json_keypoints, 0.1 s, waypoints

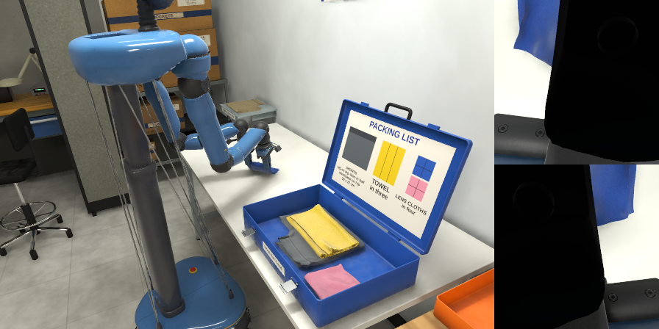R 512 -48 71, 19 9 -98, 89 41 21, 11. L 465 55 71, 19 9 -98, -89 -41 -21, 11. Base. Camera -447 -1327 850, 49 76 -43, 82 -57 -7
{"right": {"points": [490.1, -58.7, 188.3, 498.7, -54.5, 67.7, 526.2, -41.6, 74.1]}, "left": {"points": [441.8, 44.0, 188.8, 451.1, 48.1, 68.2, 478.5, 60.9, 74.8]}, "base": [0.0, 0.0, 0.000]}

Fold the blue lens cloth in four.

{"right": {"points": [493.9, -56.9, 210.2, 510.9, -48.4, 91.0, 533.7, -37.8, 97.8]}, "left": {"points": [445.6, 45.9, 210.6, 461.8, 53.1, 91.1, 487.3, 64.9, 98.8]}, "base": [0.3, -0.2, 0.001]}
